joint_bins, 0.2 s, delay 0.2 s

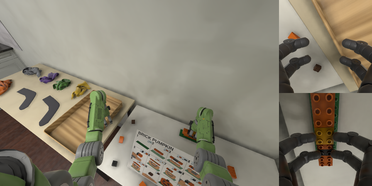R joints 17 28 9 53 146 107 -32, 575 -345 804, 1 -1 -100, -94 33 -1, 26, tips 18 -22 130, 18 20 130, -18 17 130, -18 -16 130. L joints 15 9 38 58 131 134 -24, 543 319 899, 0 0 -100, 77 64 0, 55, tips 18 35 135, 18 -36 135, -18 -35 135, -18 35 135. Torso joints 773. Base. Camera 115 11 1625, 72 9 -69, 13 -99 0

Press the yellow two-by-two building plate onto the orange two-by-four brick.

128 126 132 132 125 135 125 69 128 126 128 128 132 128 128 131 128 128 125 128 128 128 128 128 128 128 128 111 128 128 128 128 128 128 128 128 128 128 128 128 128 128 128 128
